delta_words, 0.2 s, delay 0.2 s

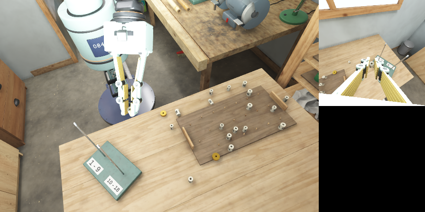R -148 483 346, -12 75 -65, -98 1 20, 17. Camera 805, -10 81 58, 99 12 0

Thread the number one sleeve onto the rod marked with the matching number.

R left 97 up 34 near 18 cw 11 tipleft 1 close 17
